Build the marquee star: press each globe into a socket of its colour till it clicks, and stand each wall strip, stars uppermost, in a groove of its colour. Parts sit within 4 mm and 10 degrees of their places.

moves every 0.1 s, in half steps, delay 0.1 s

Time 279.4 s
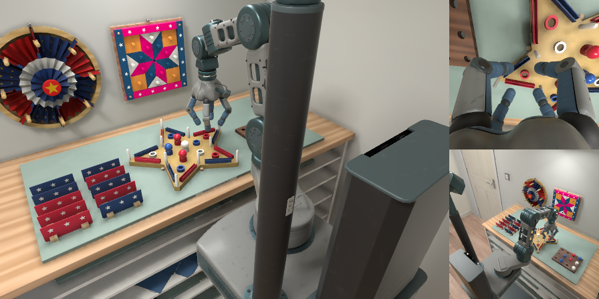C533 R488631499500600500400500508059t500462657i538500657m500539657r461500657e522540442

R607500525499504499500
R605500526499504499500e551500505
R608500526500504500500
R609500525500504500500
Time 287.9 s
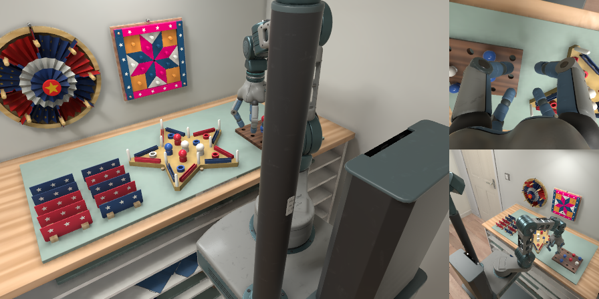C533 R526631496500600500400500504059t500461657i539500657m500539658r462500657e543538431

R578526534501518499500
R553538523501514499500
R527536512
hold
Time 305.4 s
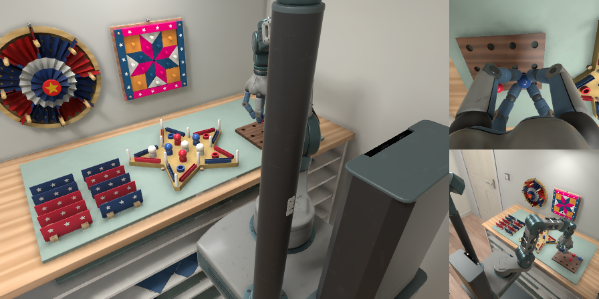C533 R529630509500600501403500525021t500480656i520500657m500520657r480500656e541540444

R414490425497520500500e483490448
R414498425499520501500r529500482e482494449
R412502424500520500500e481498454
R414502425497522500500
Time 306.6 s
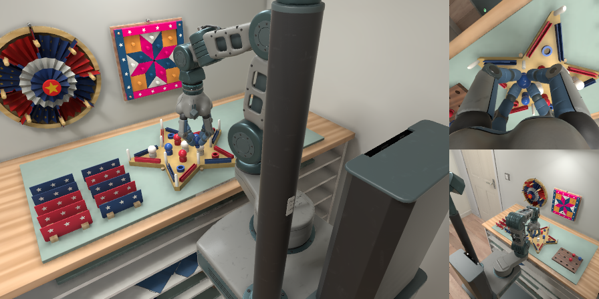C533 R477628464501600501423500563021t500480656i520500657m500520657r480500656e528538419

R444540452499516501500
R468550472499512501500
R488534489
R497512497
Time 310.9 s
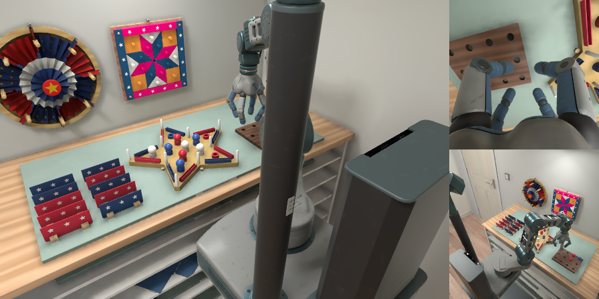C533 R521631512500600500408500538059t500461657i539500657m500539658r461500657e535540446

R577502579500486500500
R577504579501486501500
R575510578503484500500
R571520574503484500500
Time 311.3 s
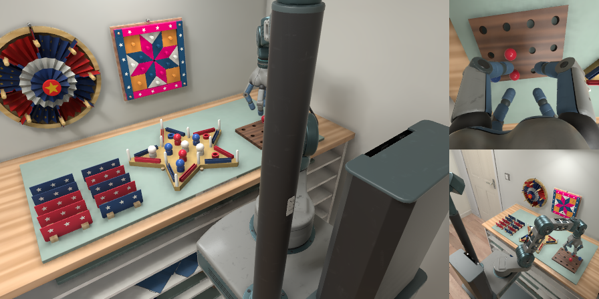C533 R537632529500600499404500528059t500461657i539500657m500539658r461500657e541546460

R552534556501488499500
R533542535501492499500
R513528515
hold
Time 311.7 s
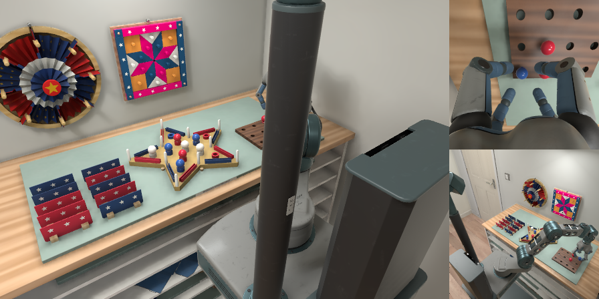C533 R549638541500600499402500518059t500461657i539500657m500539658r461500657e546555471

hold
hold
hold
R497520500t500505500i494500500m500494500r505500500
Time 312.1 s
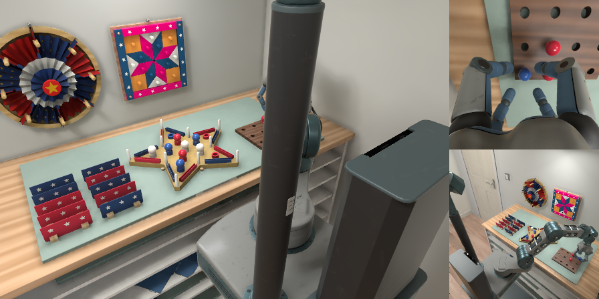C533 R550639541500600500402500518059t500461657i539500657m500539658r461500657e546555472

R497536500t500511500i488500500m500488500r511500500
R497534500t500511500i488500500m500488500r511500500
R499518499t500511500i488500500m500487500r511500500
Rt500511500i489500500m500492500r511500500
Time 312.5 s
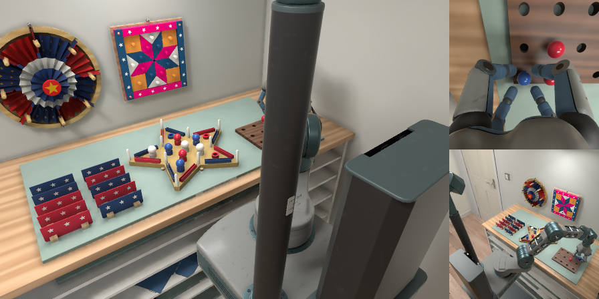C533 R549644541500600500402500518045t500468657i532500658m500532658r467500657e546557473

Rt500504500i495500500m500494500r504500500
Rt500505500i496500500m500495500r505500500
R500494500t500504498i494500497m500493497r505500498
R500472500t500512494i481500490m500482490r518500491
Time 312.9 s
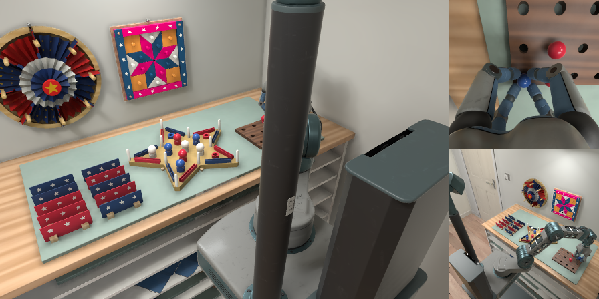C533 R549645541500600500402500518026t500478658i522500658m500522658r477500657e546557473

R494446497t500518490i471500483m500472483r527500484
R471428489t500514493i478500488m500477487r522500488
R443426479m500478488r521500489
R416448469t500515492i475500486m500475486r524500487
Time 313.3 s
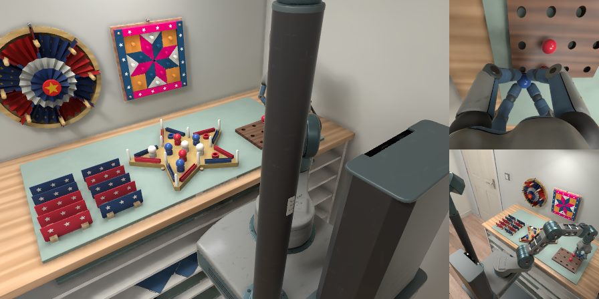C533 R548638541500600500402500518021t500480656i520500657m500520657r479500656e545554470

R402474464t500517490i472500483m500472483r527500484e463476467
R395490460t500516492i474500485m500474485r525500486
R395496460t500517491i473500483m500472483r526500484
R392500460t500519490i470500481m500469481r529500482
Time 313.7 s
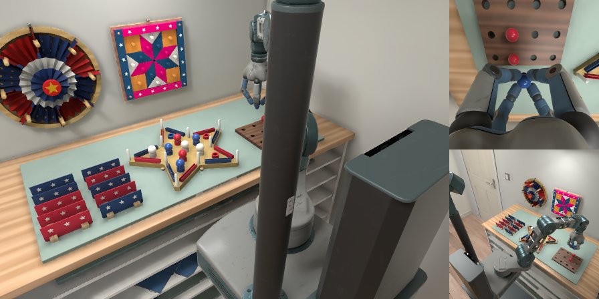C533 R530628534500600500402500518021t500480656i520500657m500520657r479500656e537548463

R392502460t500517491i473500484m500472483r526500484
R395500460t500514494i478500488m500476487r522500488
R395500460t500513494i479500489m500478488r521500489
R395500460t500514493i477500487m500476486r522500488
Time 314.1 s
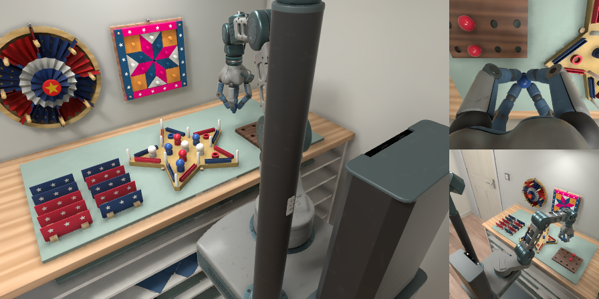C533 R505628524500600500402500518021t500480656i519500657m500520657r479500656e526545458

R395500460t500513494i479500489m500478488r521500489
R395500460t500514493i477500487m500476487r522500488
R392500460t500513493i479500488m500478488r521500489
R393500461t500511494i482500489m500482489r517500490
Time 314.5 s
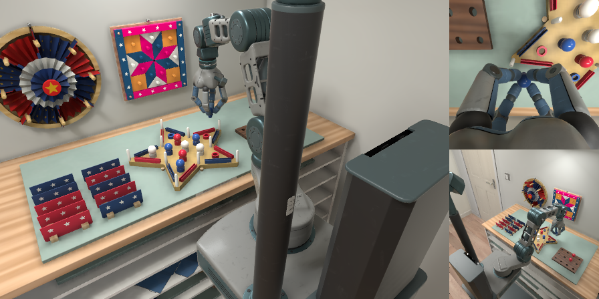C533 R485628516500600500402500518021t500480656i520500657m500520657r479500656e516545454

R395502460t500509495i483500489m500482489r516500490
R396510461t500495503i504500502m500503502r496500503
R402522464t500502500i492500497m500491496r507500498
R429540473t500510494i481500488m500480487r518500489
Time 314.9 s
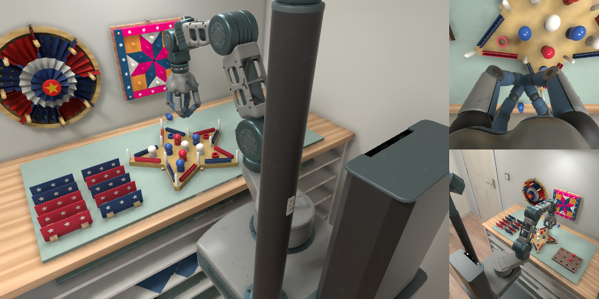C533 R460629507500600500402500518003t500488653i510500652m500510653r490500652e503546452

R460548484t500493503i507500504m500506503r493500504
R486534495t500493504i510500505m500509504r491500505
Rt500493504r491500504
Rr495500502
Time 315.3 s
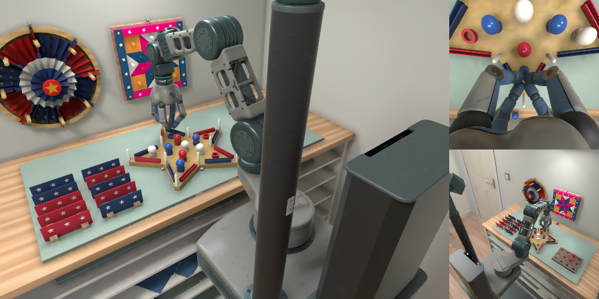C533 R449637503501600500402501518012t500483656i514500655m500514655r486500655e496549453

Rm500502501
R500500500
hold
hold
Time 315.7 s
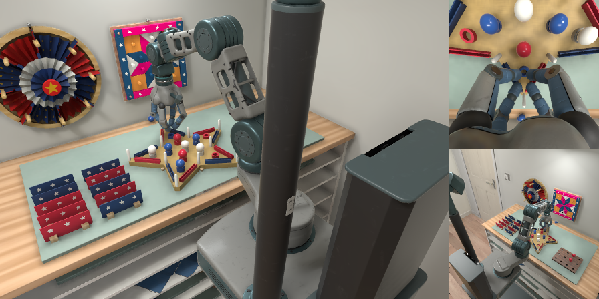C533 R449637503500600500402500518019t500481657i519500658m500519657r481500657e496549453

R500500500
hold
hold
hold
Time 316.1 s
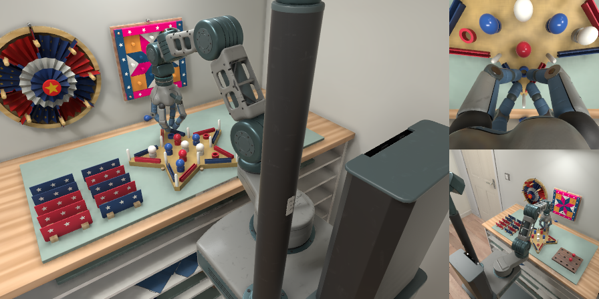C533 R449637503500600500402500518019t500481657i519500658m500519657r481500657e496549453

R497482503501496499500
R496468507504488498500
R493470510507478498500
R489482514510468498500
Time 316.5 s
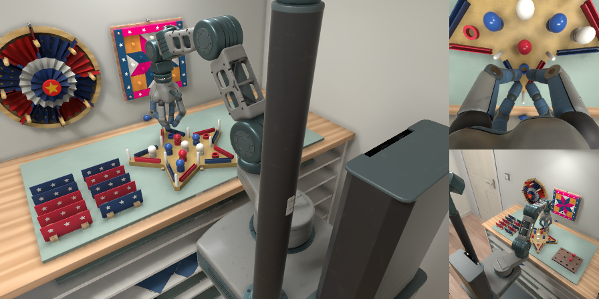C533 R448634503501600501401500514019t500481657i519500658m500519657r481500657e496549452

R486490517510464498500
R485494519511464497500
R488496519511464497500
R486498520513462498500
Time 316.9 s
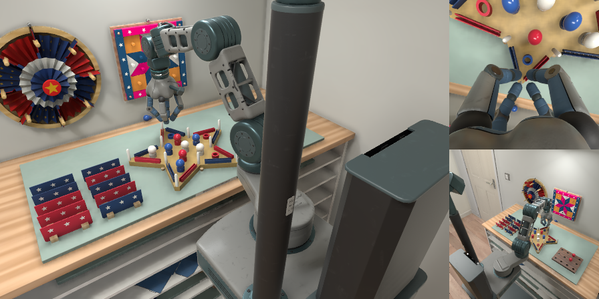C533 R446631507501600508401502490019t500481657i519500658m500519657r481500657e494549452

R488498521513462498500
R486500520513464498500
R485500519511464497500
R486500520511462497500
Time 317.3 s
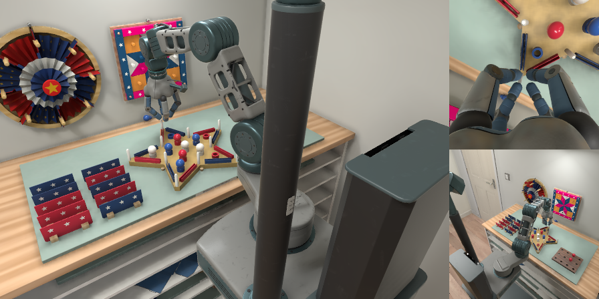C533 R444631511499599516406504466019t500481657i519500658m500519657r481500657e493550451

R488500521513462498500
R489500520511464500500
R488500519511464500500
R486500520513464498500
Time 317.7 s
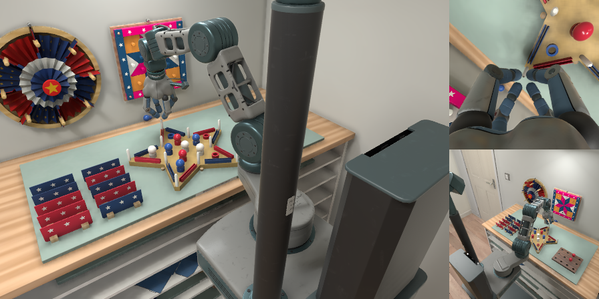C533 R440631516495597523419510443019t500481657i519500658m500519657r481500657e493550451

R486500520511464497500
R486500520511464497500
R488500521513462498500
R489500520511462500500
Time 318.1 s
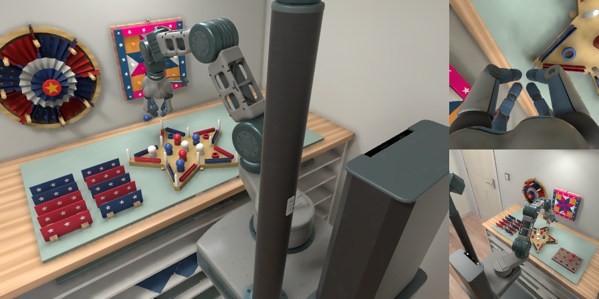C533 R437631521489595530440517422019t500481657i519500658m500519657r481500657e493551452

R489500520511464500500
R486500520511464500500
R486500520511464497500
R489500520510466498500
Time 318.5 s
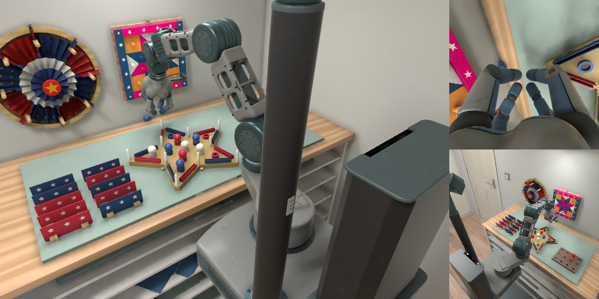C533 R435631525482593533460524411019t500481657i519500658m500519657r481500657e495551454

R493500513507478498500
hold
hold
hold
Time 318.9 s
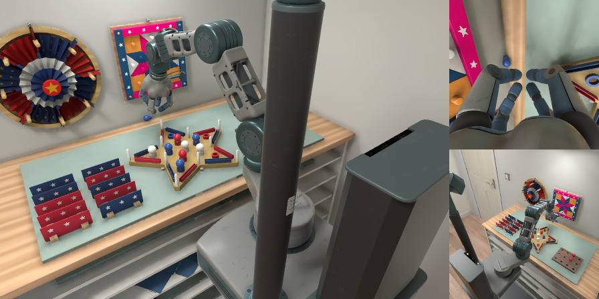C533 R432631528477591535479530407019t500481657i519500658m500519657r481500657e496552456

hold
R500500500t500503500i500500501m500500501r499500501
Rt500515499i497500501m500501504r500500503
Rt500533494i504500508m500510509r495500507
Rt500543485i505500508m500507509r490500510
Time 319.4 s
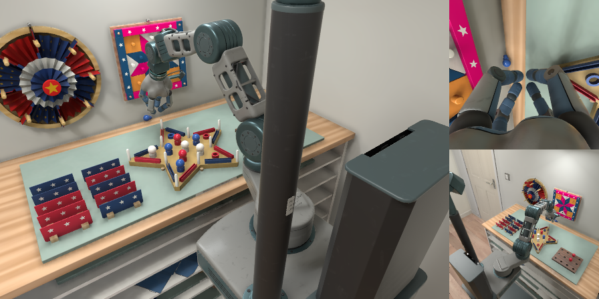C533 R432631528477591535478530407012t500489657i518500659m500520660r481500659e496552455

Rt500535484i507500507m500502505r496500507
Ri505500504m500499502r498500504
Rt500511491i500500501r502500501
Rt500506495i497500499m500496499r502500499
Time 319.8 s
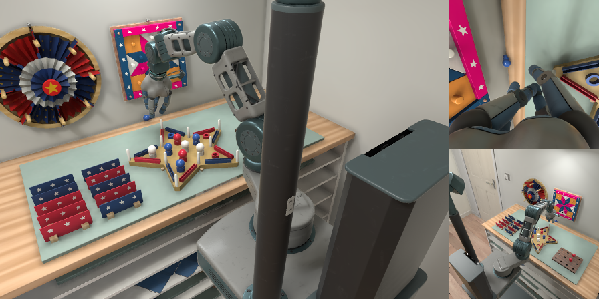C533 R432631528477591535478530407000t500521648i526500667m500532668r474500668e496552455

Rt500500499i491500493m500486493r506500494
Rt500489506i494500480m500487479r506500479
Rt500481509i494500464m500486462r507500464
Rt500482508i502500464m500492461r499500462
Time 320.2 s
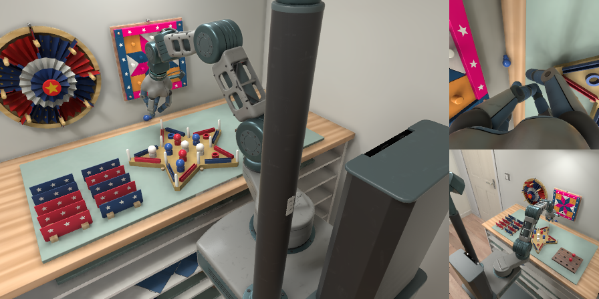C533 R432631528477591535478530407000t500518649i517500656m500528661r482500657e496552455

Rt500486506i505500475m500490468r496500477
Rt500496500m500500488r497500490
Rt500495502i502500495m500503496r497500497
Rt500496502i501500498m500502498r499500496
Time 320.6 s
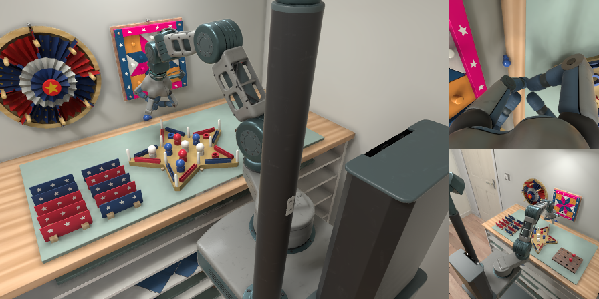C533 R432631528477591535478530407000t500503655i520500626m500520627r480500628e496552455

Rt500497500r502500501
Rt500497500m500500498r502500501
Rt500497500m500500499r502500501
Rm500499499r502500501
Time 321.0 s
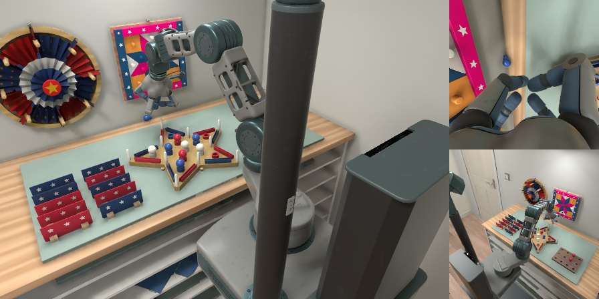C533 R432631528477591535478530407004t500498656i520500625m500521625r481500628e496552455

Rt500498500
Rt500498500
Rt500498500r502500501
Rt500498500
Rt500498500
Rt500498500r500500501
Rt500498500
Rt500498500r500500501
Rt500498500r500500501
R499502501t500488499r496500507
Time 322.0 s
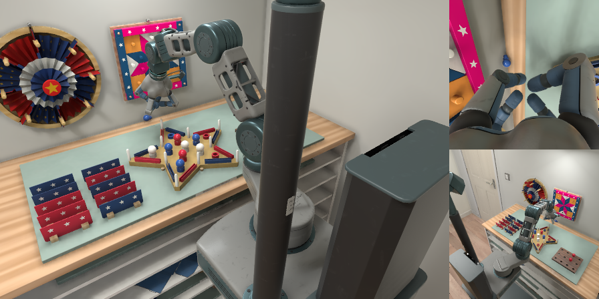C533 R432631528477591535478530407009t500492657i520500625m500521624r484500630e496552455

R493516510t500483499r496500507
R486530520t500480500r496500507
R478548532t500475502r495500507
R472558537t500481502r495500507
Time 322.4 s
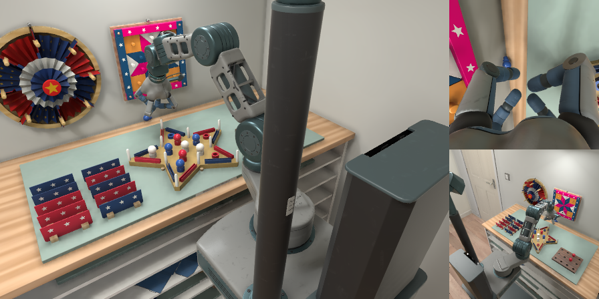C533 R430635531477591534478530407029t500473656i520500625m500521624r479500637e494554458

R474558536r495500507
R478550532r495500506
R485534522r494500506
R490520516r494500506
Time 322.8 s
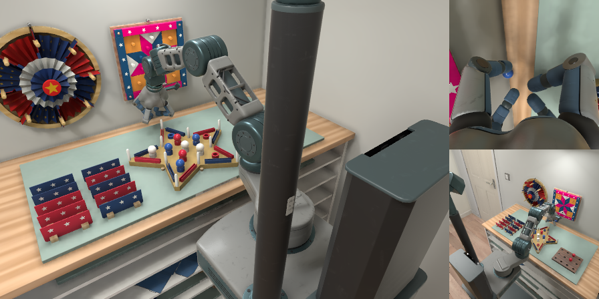C533 R426646537477591534479530407044t500458658i520500625m500521624r474500645e486563464

R496508507r493500506
Rr493500505
Rr493500505
Rr493500505
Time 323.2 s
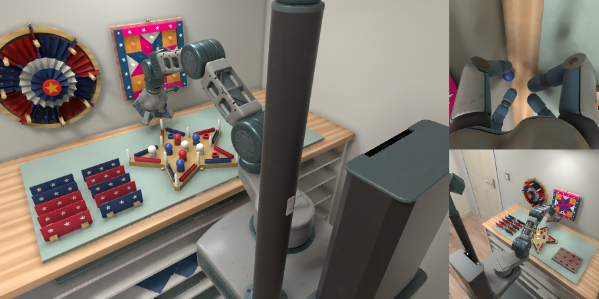C533 R424648539477591535478530407044t500457658i520500625m500521624r465500652e485566466

Rr493500505
R497506503r495500503
R493516507
R490524513
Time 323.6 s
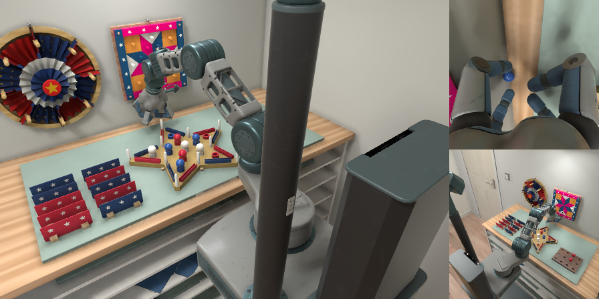C533 R424649539477591535478530407044t500457658i520500625m500521624r458500657e485566466

R489528514
R492524511
R493518507
R496508504
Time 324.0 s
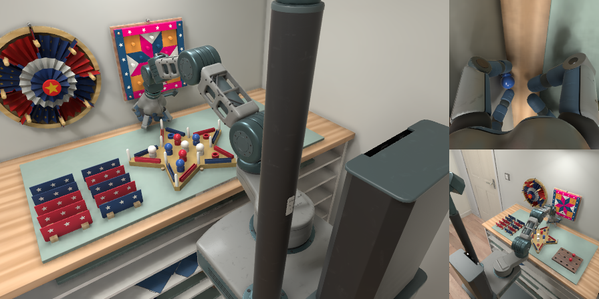C533 R422655542477591535478530407044t500457658i520500625m500521624r457500657e482571468

hold
hold
hold
R499502504499498504500
R497506509496496507500
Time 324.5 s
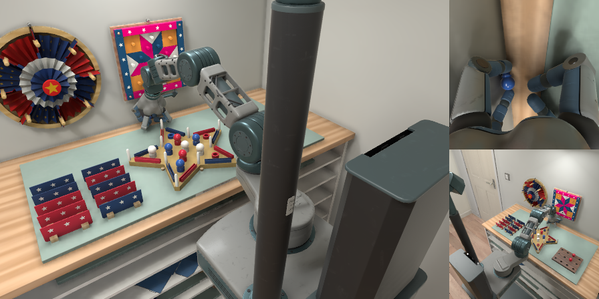C533 R421655543477591535478530407044t500457658i520500625m500521624r457500657e481572469

R499506510
R496504504
hold
Rt500499499
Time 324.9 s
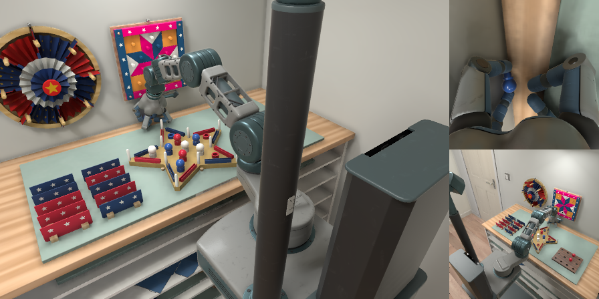C533 R421656544474591532479527406044t500457658i520500625m500521624r457500657e482574471

Rt500498499
Rt500497499
Rt500497500
R501500501t500503501r502500501
hold
Rr503500500
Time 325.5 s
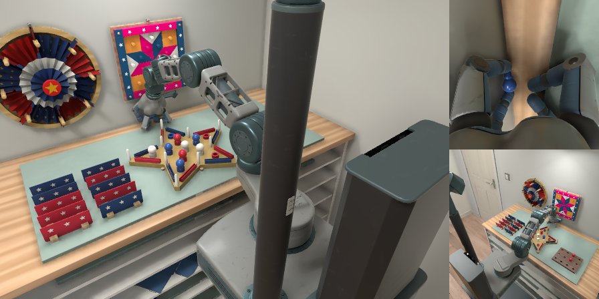C533 R421656544473591533479528406044t500457657i520500625m500521624r457500658e482574471

Rr504500500
Rt500501501r504500500
Rr504500500
Rr504500500
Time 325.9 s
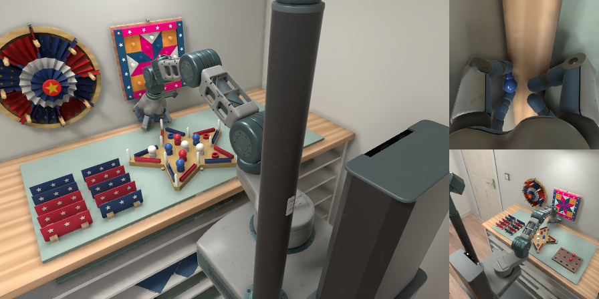C533 R421656544473591533479528406042t500459658i520500625m500521624r460500658e482574471

Rr505500499
Rr506500499
Rt500502500
Rr506500499
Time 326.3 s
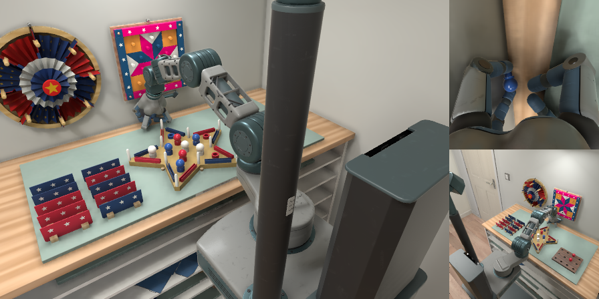C533 R421656544473591533479528406043t500459659i520500625m500521624r462500658e482574471

hold
hold
R501500499r506500498
R504498496
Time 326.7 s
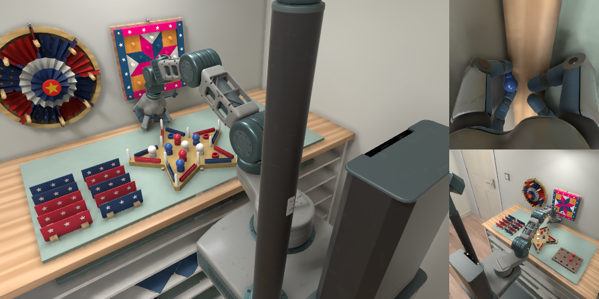C533 R421656544473591533479528406043t500459659i520500625m500521624r464500658e482574471

R508494489
R512492481
R515492478
R517494477
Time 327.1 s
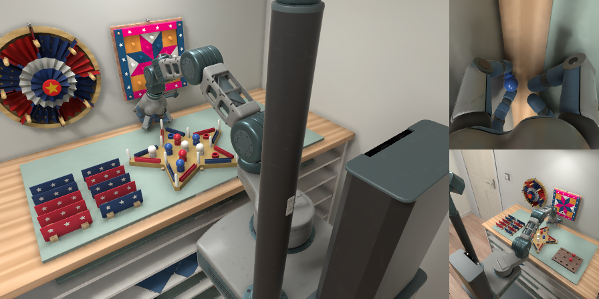C533 R422655542473591533479528406043t500458659i520500625m500521624r465500657e484571469

R512496481
R510498487
R504500493
hold
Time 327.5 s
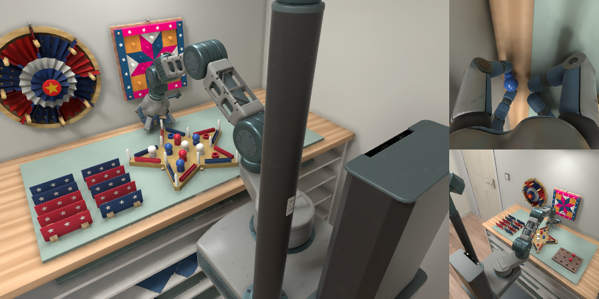C533 R425654538473591533479528406043t500458659i520500625m500521624r465500657e487567467

hold
hold
R507492513499500499500
R513484527497500497500
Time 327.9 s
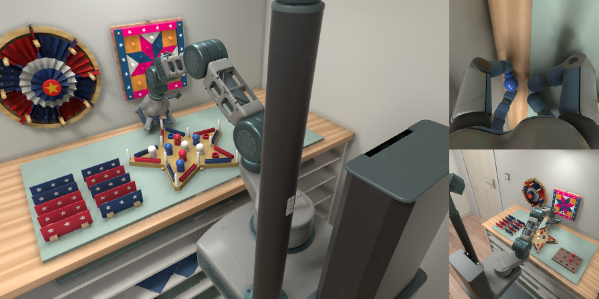C533 R425654537473591533479528406043t500458659i520500625m500521624r465500657e487566467

R529484539496502496500
R545488543496504496500
R563488544498508496500
R576488539498512496500
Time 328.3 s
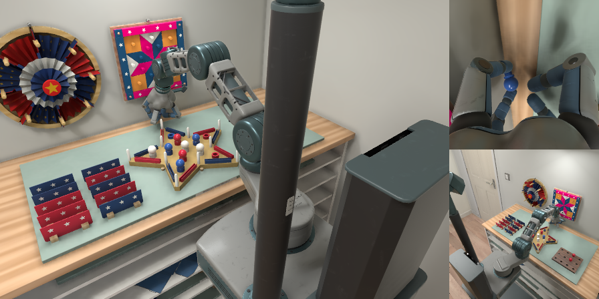C533 R432651546477592531478526406043t500458659i520500625m500521624r465500657e489569471

R584490525496516496500
R589492511494518494500
R593494495494520494500
R594498480494520494500e551464485
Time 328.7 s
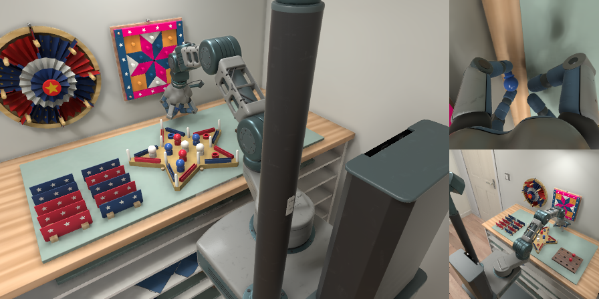C533 R451649550484594530468524408043t500458659i520500625m500521624r465500657e496566473

R593500470496520496500e553462479
R594502468496518496500
R590504470497516497500
R586506471499514499500
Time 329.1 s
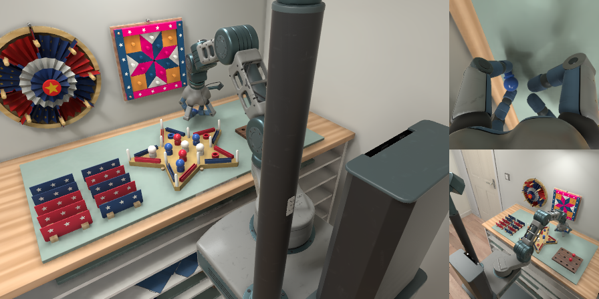C533 R471649544490595530456523413043t500458659i520500625m500521624r465500657e507557468

R579508476499510499500
R565508482499508499500
R542510488
R524508492
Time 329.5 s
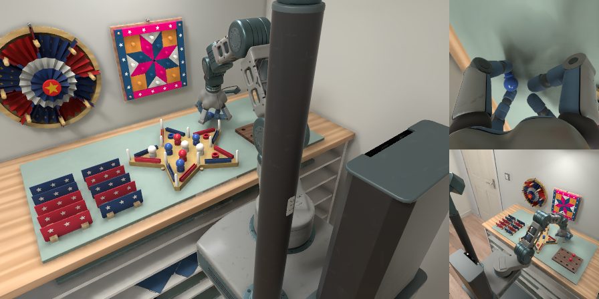C533 R486651540493595530450523417043t500458659i520500625m500521624r465500657e517552465

R511506497
R503506500
hold
hold
